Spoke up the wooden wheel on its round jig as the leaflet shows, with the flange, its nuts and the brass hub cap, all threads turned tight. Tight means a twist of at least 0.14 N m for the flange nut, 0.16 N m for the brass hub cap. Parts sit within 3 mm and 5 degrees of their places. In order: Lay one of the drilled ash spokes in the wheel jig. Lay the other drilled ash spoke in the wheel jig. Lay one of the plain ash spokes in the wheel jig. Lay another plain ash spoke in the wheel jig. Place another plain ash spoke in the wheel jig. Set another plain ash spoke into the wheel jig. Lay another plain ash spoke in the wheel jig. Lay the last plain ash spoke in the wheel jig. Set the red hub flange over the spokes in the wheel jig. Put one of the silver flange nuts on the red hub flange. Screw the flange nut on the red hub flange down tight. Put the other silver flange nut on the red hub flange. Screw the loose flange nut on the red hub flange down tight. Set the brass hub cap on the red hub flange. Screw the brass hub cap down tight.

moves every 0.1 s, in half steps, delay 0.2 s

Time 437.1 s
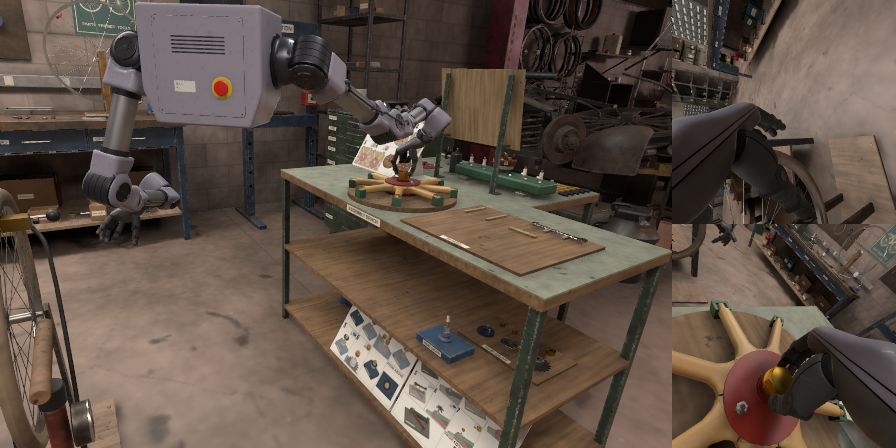C519 R565589644500600500413500549035t514522624i523572625m505571625r489540564l473538558e537541574 L322647583492585448593487464096t515512623i526395624m505394625r484394622l460398603e350582520

R500500496500600500500t502514498i499492499m500491498l500500498
R498500496500610500500t502516496i499491498m500490497r500500497l500500498
R496502496502610500500t502518495i499490498m500489496r500500497l500500498
R496502498502612500500t502520494i499489497m500488495l500501498
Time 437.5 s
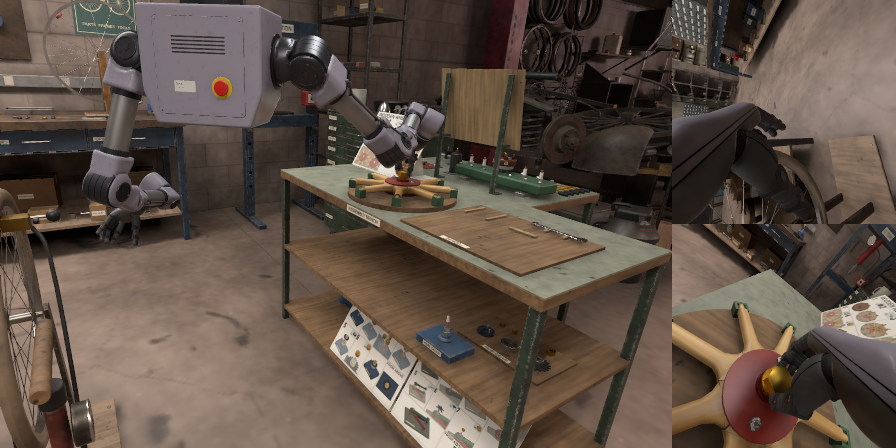C519 R565589644501600499458501591033t515524624i523572625m505571625r489540561l473538556e540554556 L322647583492585448593487464096t515512623i526395624m505394625r484394622l460398603e350582520

R496502498502610500500m500488496r500501497l500501498
R496502500502610500500t503520495i499490498l500501498
R496500500500612500500l500501498
R496500502500612500500r500501499
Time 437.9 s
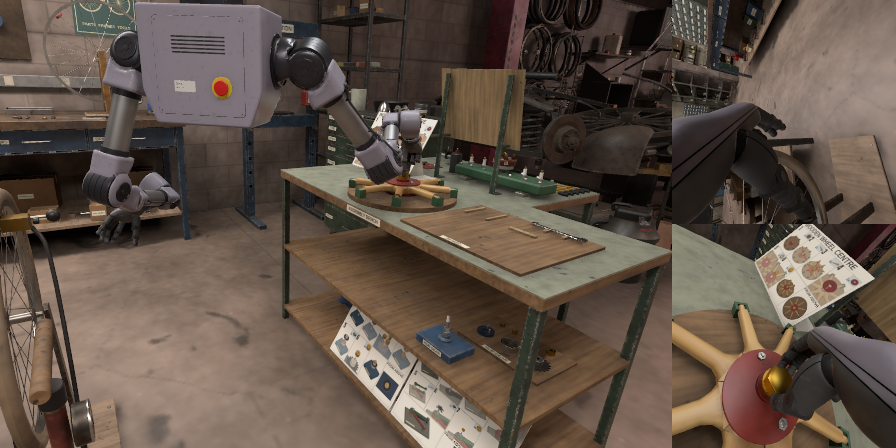C519 R565589643500600500534500594032t514524624i523571625m505571625r488541557l473539553e533565547 L322647583492585448593487464096t515512623i526395624m505394625r484394622l460398603e350582520

R496500502500610500500
R496500502500612500500
R496502504500612500500
R498502504498612498500
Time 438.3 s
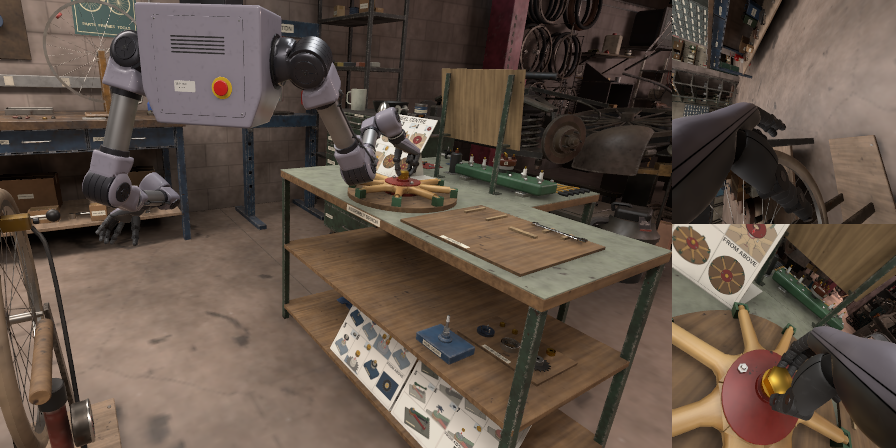C519 R565589643500600500591500542032t514524624i523571625m505570625r488542556l472539551e516570559 L321647583492585448593487464096t515512623i526395624m505394625r484394622l460398603e350582520

R498500504498612498500t505521494r500501499l500501499
R498500504500596498500
R500500504500552498500
R500500504500518500500
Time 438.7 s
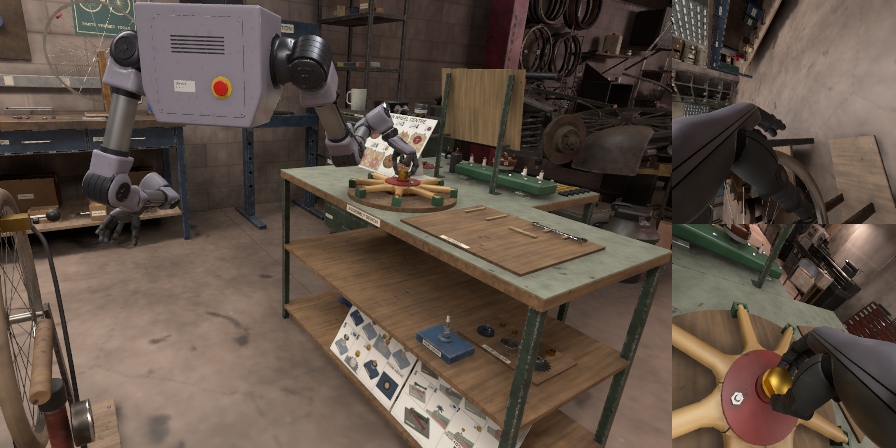C519 R564589643500600500594500466032t513524624i523571625m505570625r488542556l472540551e508561577 L321647583491585448593488464096t515512623i526395624m505394625r484394622l460398603e350582520

hold
hold
R500500502
hold
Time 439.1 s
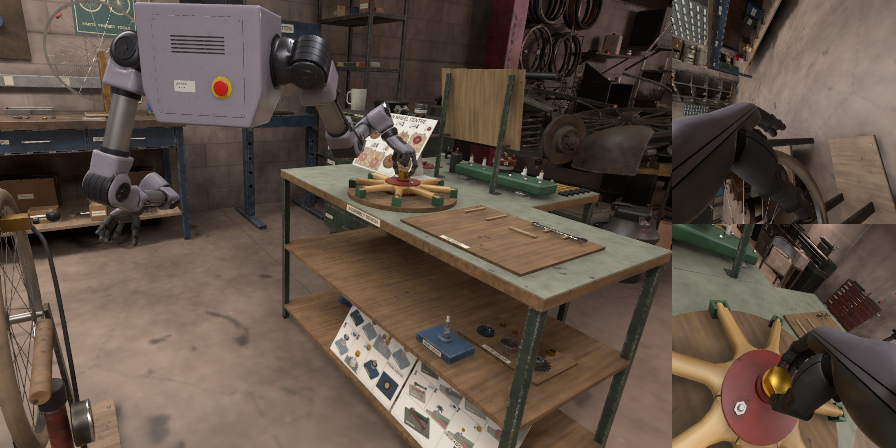C519 R564589643500600499588500452032t514524624i523571625m505570625r488543555l472540551e507556583 L321647583492585448593487464096t515512623i526395624m505394625r484394622l460398603e350582520

hold
hold
R500500500
hold
hold
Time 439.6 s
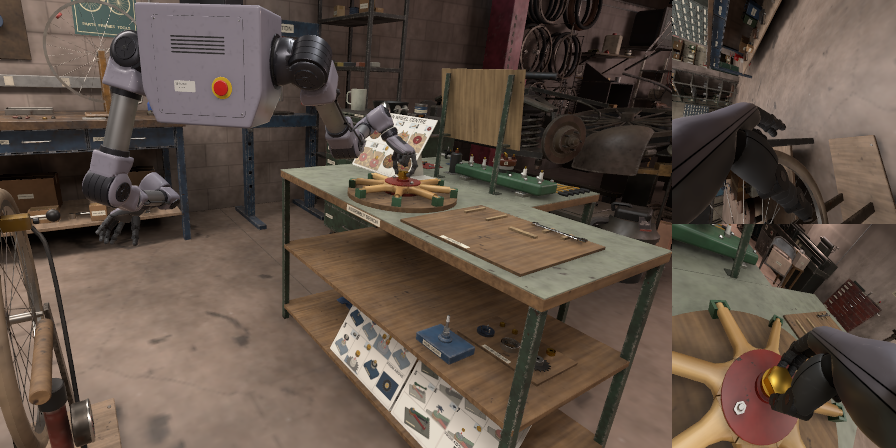C519 R564589643500600499588500453032t514524624i523571625m505570625r488543555l472540551e507556583 L321647583492585448593487464096t515512623i526395624m505394625r484394622l460398603e350582520

hold
Rt503516496i499492498m500491497
Rt501506499i500497499m500496499
Rt500499500i500501500m500501500
hold
Rt500499500i500501500m500502500
hold
Rt500498500i500502500m500503500
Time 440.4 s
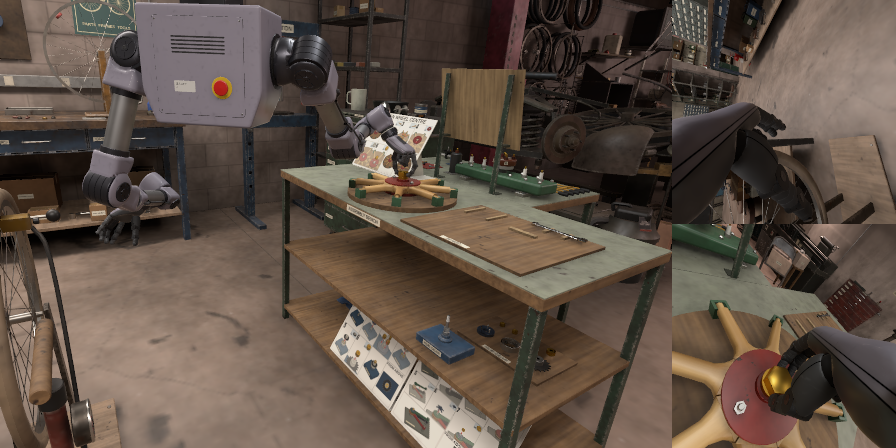C519 R564589643500600500588500453036t515522624i523573625m505572625r488543555l472540551e507556583 L321647583492585448593487464096t515512623i526395624m505394625r484394622l460398603e350582520

Rt500496500i500504500m500504500
Rt501496500i500503500
Rt500497500i500501500r500499503l500499502
Rm500501500r500498506l500499504
Rr500498508l500499504
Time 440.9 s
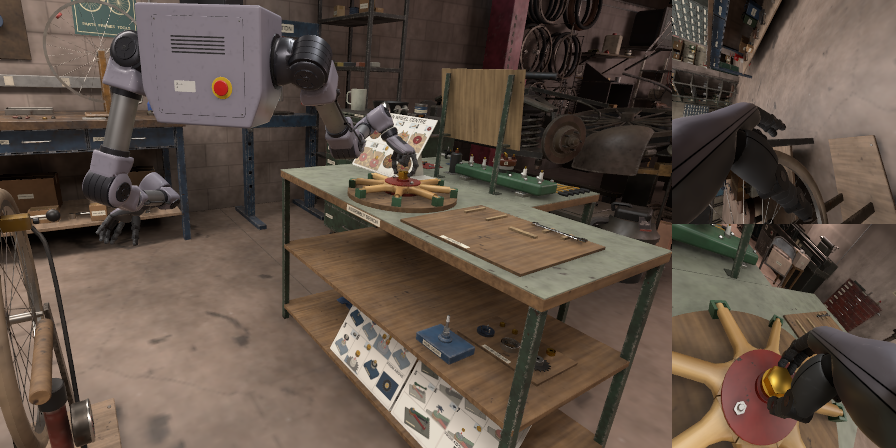C519 R564589643500600500588500453043t515518624i523577625m505576625r488543555l472540551e507556583 L321647583492585448593487464096t515512623i526395624m505394625r484394622l460398603e350582520

R500500502500496500500r500498506l500499505
R502500502500462500500r500499505l500499504
R502500504500420500500l500499504
R502502500500396500500l500499503
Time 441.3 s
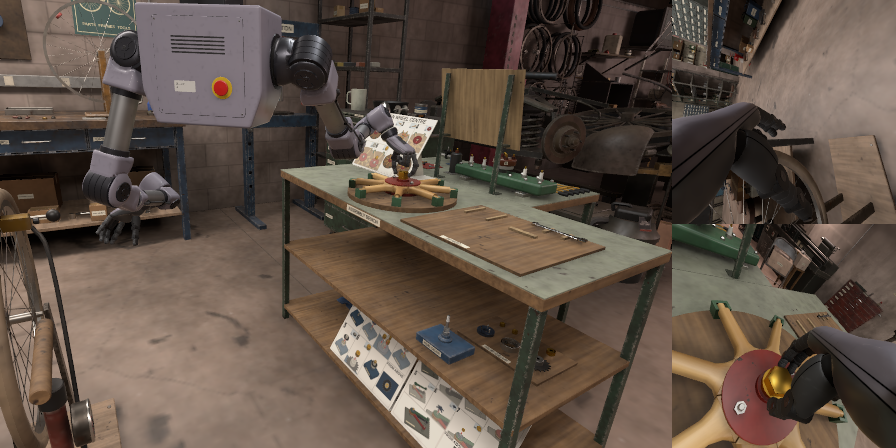C519 R564589644500600500590500456044t515518624i523576625m505576625r489540563l473539556e507556582 L321647583492585448593487464096t515512623i526395624m505394625r484394622l460398603e350582520

R502500498500392500500
R502500500500388500500
R502498502502388500500
R500498500502390502500
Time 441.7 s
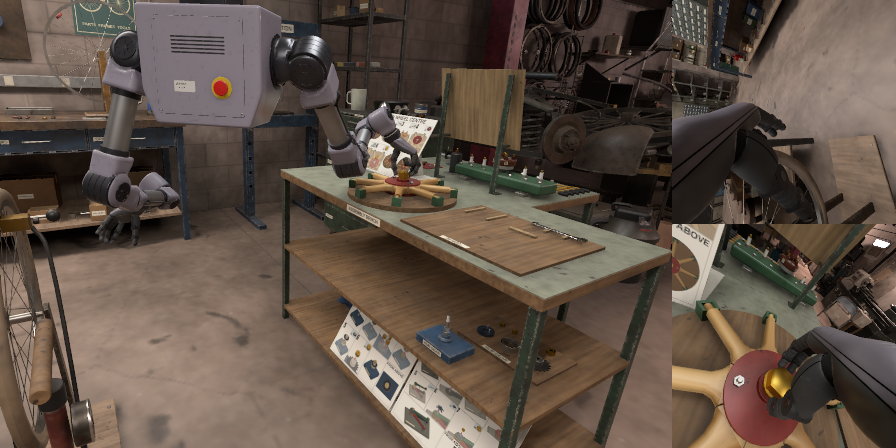C519 R564590644500600499596500526044t515517624i523576625m505576625r489540566l473538559e510567568 L321647583492585448593487464096t515512623i526395624m505394625r484394622l460398603e350582520

R500498500500390502500
R502500500500390502500
R502498500502390502500
R502498500502390504500
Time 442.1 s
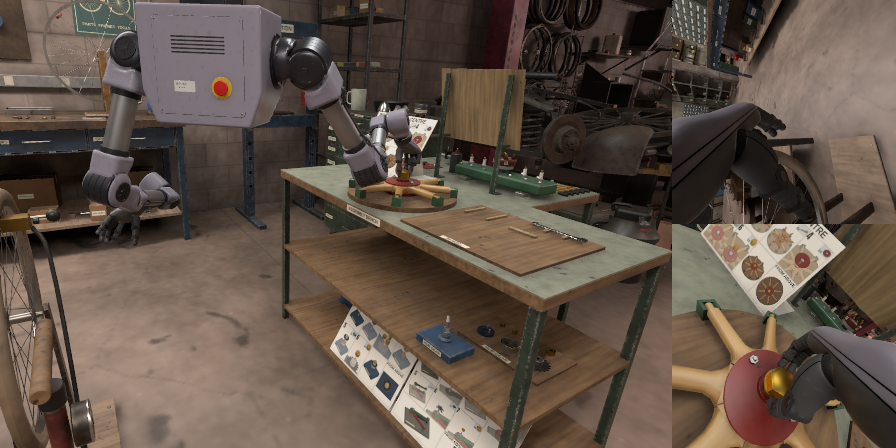C519 R565590644501600499549501587044t515517624i523576625m505576625r489540566l473538560e524569552 L321647583492585448593487464096t515512623i526395624m505394625r484394622l460398603e350582520

R502498502500390504500
R502498502500390502500
R502496502502392502500t500501500i500499500m500498500
R502498502500394502500t500505500i500495500m500495500
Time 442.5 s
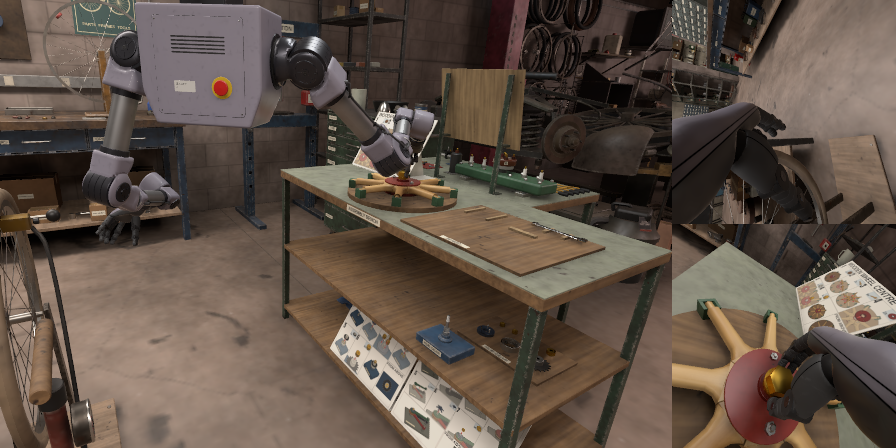C519 R565590644501600499474501597044t515517624i523576625m505576625r489540566l473538560e538559549 L322647583492585448593487464096t515512623i526395624m505394625r484394622l460398603e350582520

R500498502500400502500m500495500
R496498502498424502500i500499500m500495500
R496498498498462502500t500500501i500501500m500495500
R498498496498488500500t501504499i500497499m500498499
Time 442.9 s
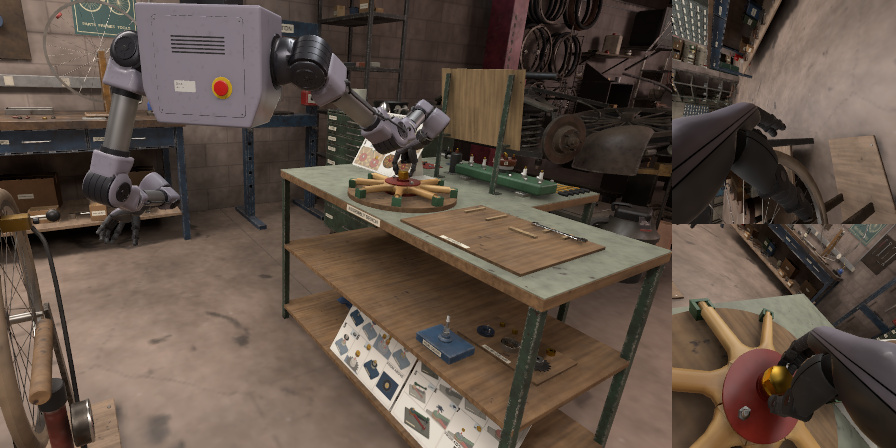C519 R565590644501600501417500556037t515521624i523574626m505572625r489540566l473538560e538547567 L321647583492585448593487464096t515512623i526395624m505394625r484394622l460398603e350582520

Rt501507499i500495500m500498499r500500498l500500498
R502502498500520500500t501509498i500494499m500497498r500500497
R502502500500556500500t501510498i500495499m500494498l500500497
R502502496500584500500t501511498i500494499m500493498r500500497
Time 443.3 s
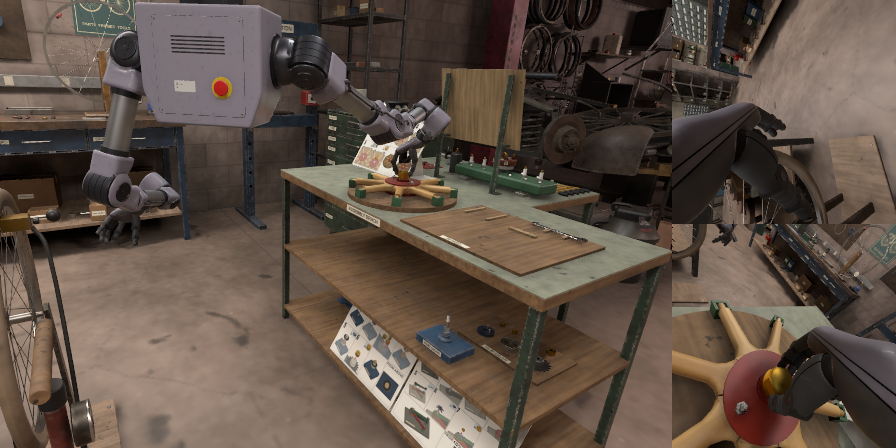C519 R565589644500600500412500548035t515522624i523572625m505571625r489540565l473538559e537541574 L321647583492585448593487464096t515512623i526395624m505394625r484394622l460398603e350582520

R500502496500598500500t501511498r500501498l500500498
R498502496500606500500t501512498i499493499m500492498r500501498l500501498
R498502498502608500500t502513497m500491497r500501498
R498502498502610500500t502514497i499492499r500501498l500501498
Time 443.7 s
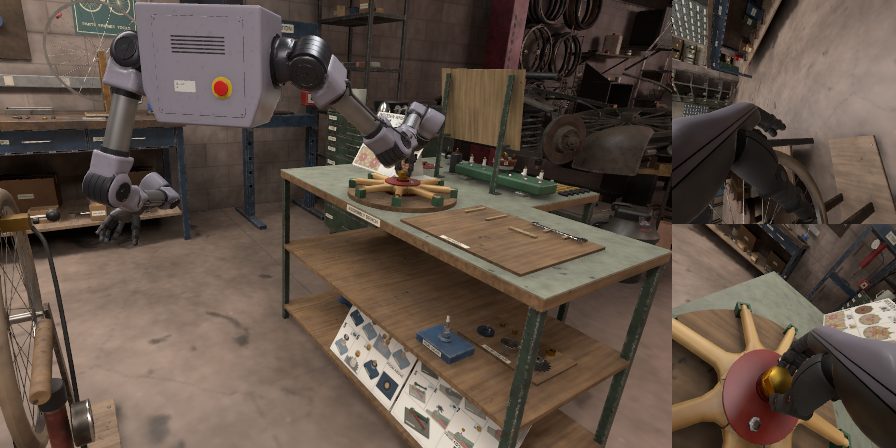C519 R565589644501600499455501589033t514523624i523572625m505571625r489540561l473538556e540553557 L321647583492585448593487464096t515512623i526395624m505394625r484394622l460398603e350582520

R496502498502610500500t503516496i499492498m500490497r500501498l500501498
R496502500502610500500
R496502500500612500500t503518496i499491498m500489497r500501498l500501498
R496500500500614500500t502519495
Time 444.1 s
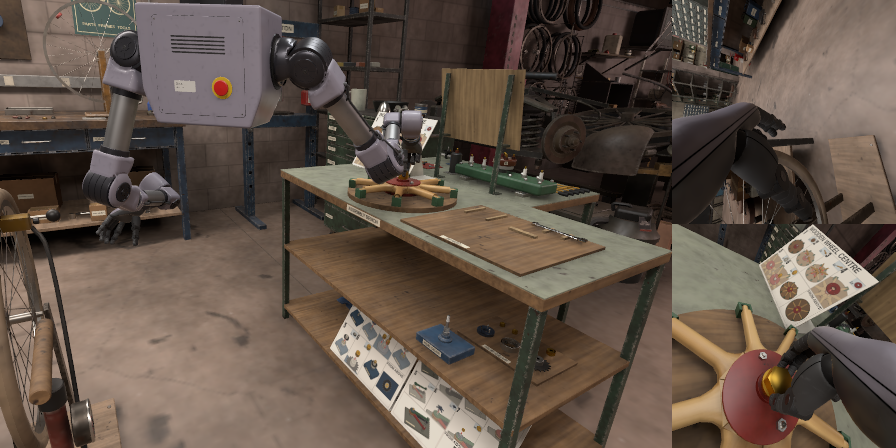C519 R565589643500600500530500595033t514524624i523571625m505571625r488542559l473539554e534564547 L322647583492585448593487464096t515512623i526395624m505394625r484394622l460398603e350582520

R496500502500614500500t502520495i499490498
R496502502500612500500t503522494m500489496r500500499
R496502502500610500500
R496502504498610498500
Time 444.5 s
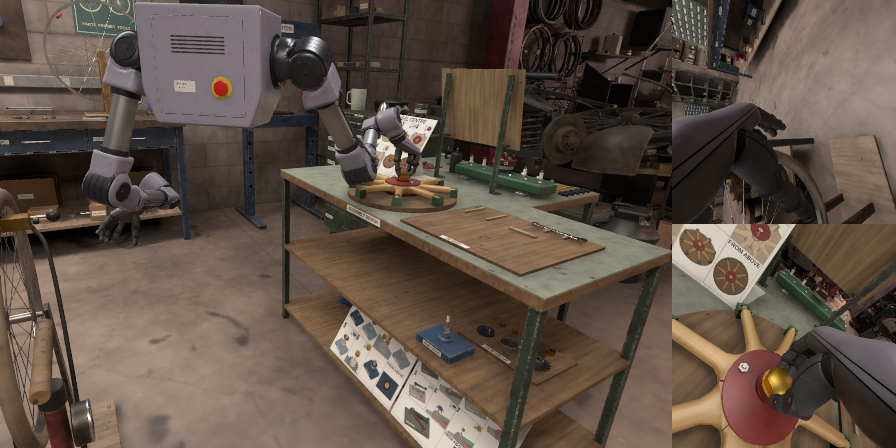C519 R565589643500600500589500545032t514523624i523571625m505570625r488543557l472540552e517570558 L321647583491585448593488464096t515512623i526395624m505394625r484394622l460398603e350582520

R498502504498612498500
R498500504500602500500
R498500504500562500500
R500500502500524498500
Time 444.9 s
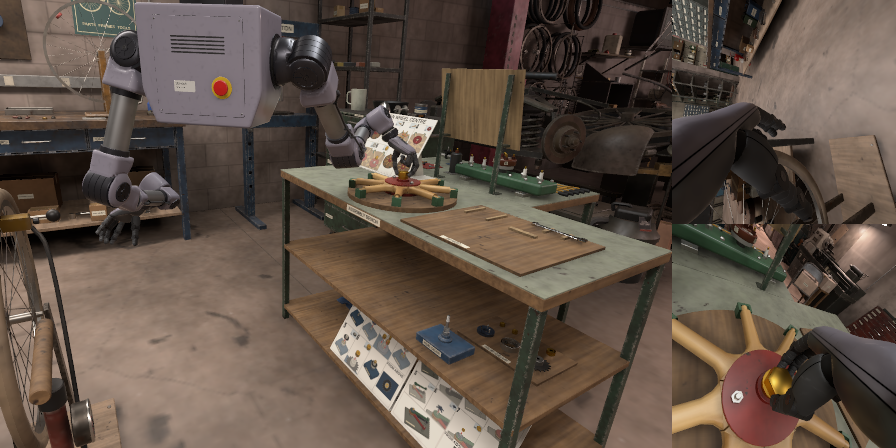C519 R564590643500600500595500469032t513523624i523570625m505570625r488542557l472540552e508562576 L321647583491585448593488464096t515512623i526395624m505394625r484394622l460398603e350582520

R500500502
R500500502500500500500t506521494m500488496r500501499l500501499
hold
hold
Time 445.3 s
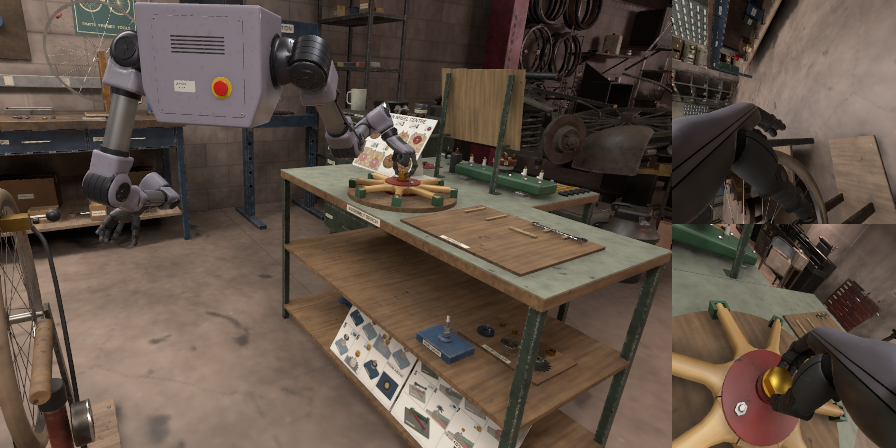C519 R564590643501600500588499452032t513524624i523571625m505570625r488542557l472540552e507556583 L321647583492585448593487464096t515512623i526395624m505394625r484394622l460398603e350582520

R500500502
hold
hold
hold
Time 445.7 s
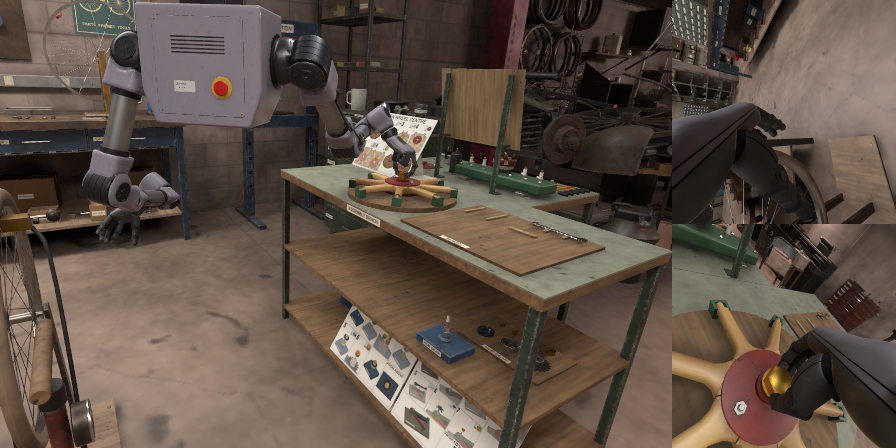C519 R564590643500600499588499453032t515524624i523571625m505570626r488543556l472541551e507556583 L321647583492585448593487464096t515512623i526395624m505394625r484394622l460398603e350582520

Rt503517496i499491498m500490497
Rt501506499i500497499m500496499
Rt500499500i500501500m500501500
hold
Rt500499500i500501500m500501500
Rm500502500
Rt501498500i500502500m500503500
Rt501496500i500504500m500505500
Rt501495500
Rt500497500i500502500r500499502l500499502
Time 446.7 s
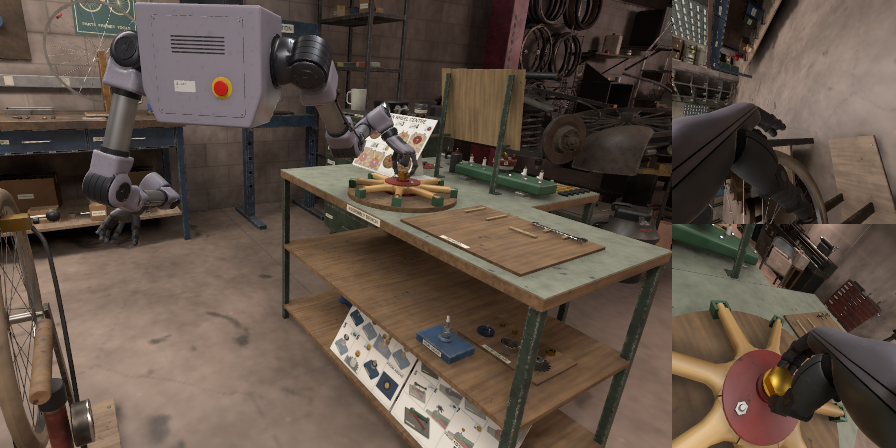C519 R564590644500600500588500453038t515521624i523574625m505573626r488543556l472541551e507556583 L321647583492585448593487464096t515512623i526395624m505394625r484394622l460398603e350582520

Rt500499500r500498506l501498505
Rr500497506l501497505
R500500500500496500500r500498507l500498505
R500500500500462500500r500499505l500499504
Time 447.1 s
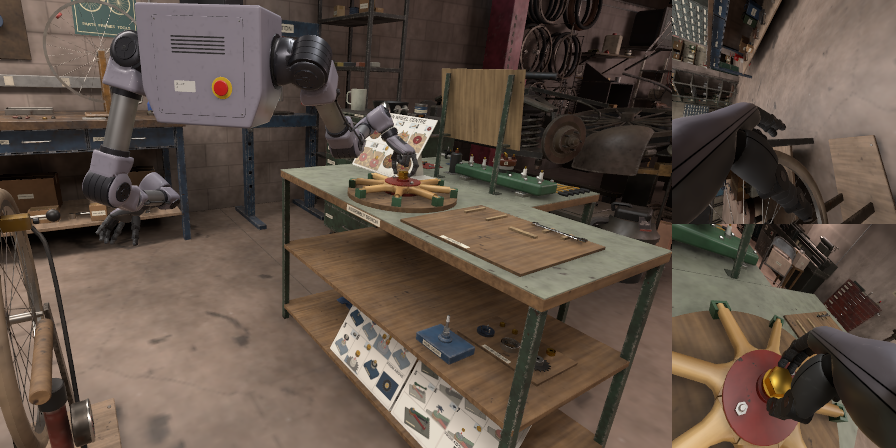C519 R564590644500600500588500452045t515517624i523577625m505576626r488542559l473539554e507556583 L321647583492585448593487464096t515512623i526395624m505394625r484394622l460398603e350582520

R502500502500420500500
R502502498500396500500r500500502
R502502498500388500500
R502500500500388500500
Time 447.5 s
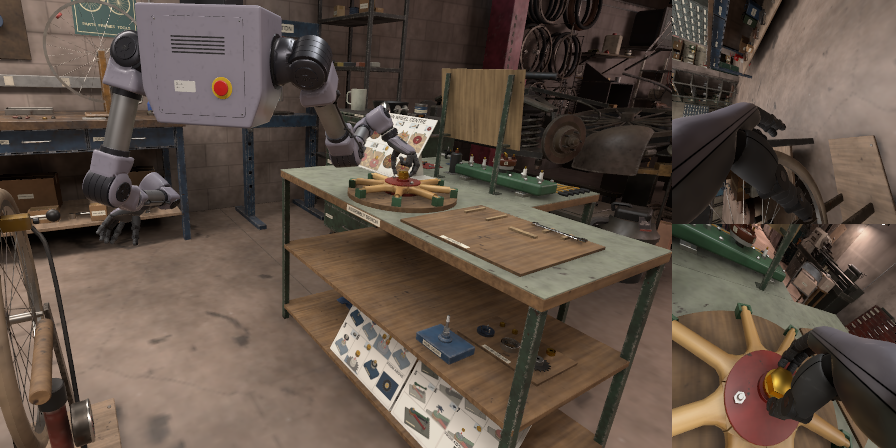C519 R564590644500600500599500487044t515517624i523577625m505576626r489540565l473537559e507561577 L321647583492585448593487464096t515512623i526395624m505394625r484394622l460398603e350582520

R502498502502388502500
R502498502502388502500
R502498500502390502500
R500498500500392502500
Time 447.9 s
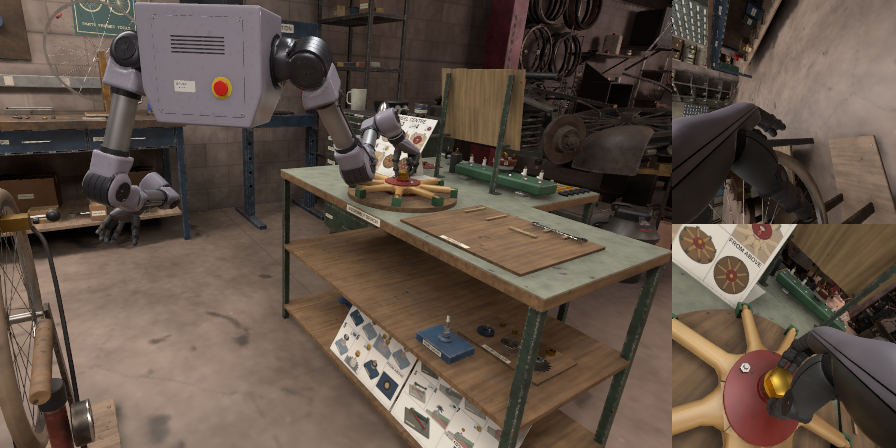C519 R565590644501600499579500562044t515517624i523577625m505576626r489540566l473538559e516570559 L321647583492585448593487464096t515512623i526395624m505394625r484394622l460398603e350582520

R500498500500392502500
R500498502502388502500
R502498502502390504500
R504498502500390504500
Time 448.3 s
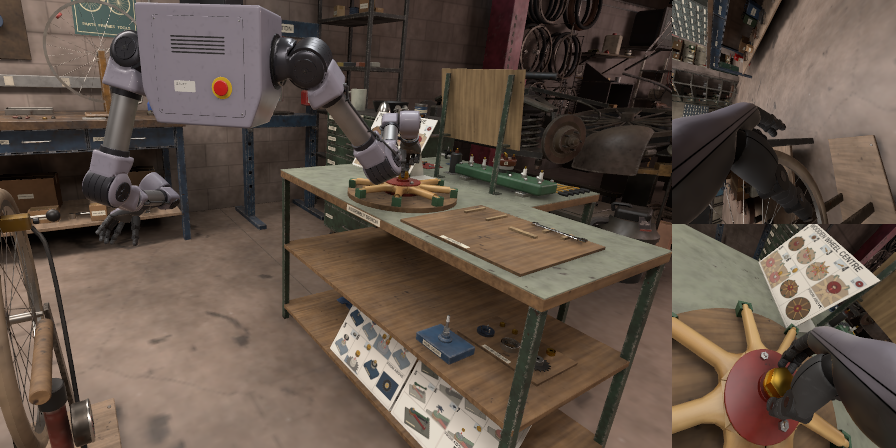C519 R565590644502600499513501599044t515517624i523577625m505576626r489540566l473538559e532565548 L321647583492585448593487464096t515512623i526395624m505394625r484394622l460398603e350582520

R504496502500390504500t500501500i500499500m500498499
R502496502500396502500t500505500i500495500m500494499
R500498502500402502500m500495500
R496498502498424502500i500499500m500496500
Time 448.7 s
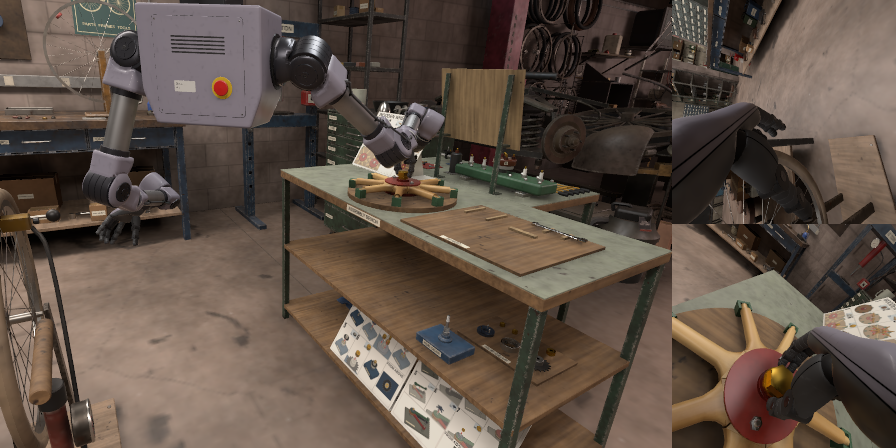C519 R565590644501600500440501580043t515518624i523576625m505575625r489540566l473538559e540554556 L321647583492585448593487464096t515512623i526395624m505394625r484394622l460398603e350582520

R496496500498462502500t500504500i500501500m500501500
Rt500505499i500497499m500498499
R500502496t501518496i499490498m500492497r500500498l500500498
Rt503528491i499483496m500485495r500500497
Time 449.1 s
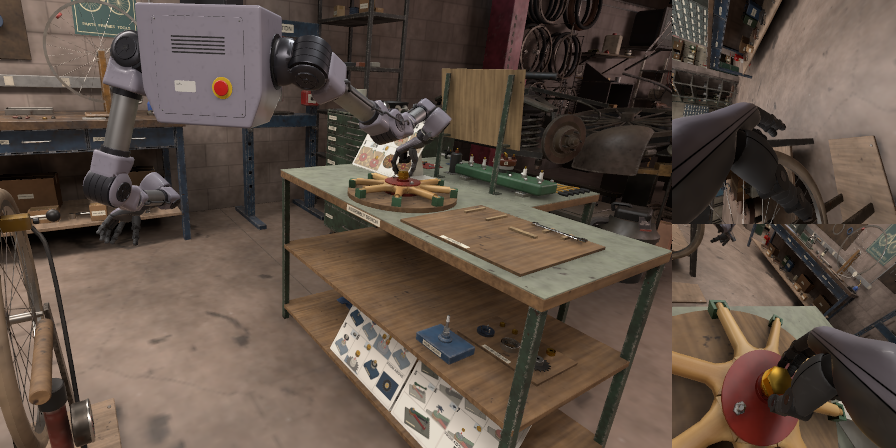C519 R565589644500600500412500548037t515522624i523575625m505572625r489540566l473538559e537541574 L322647583492585448593487464096t515512623i526395624m505394625r484394622l460398603e350582520

Rt504531489i499484496m500483494l500500497
Rt504524493i499488498m500486496r500500497
Rt504521494i499490498m500487496r500500497l500500498
Rl500500498
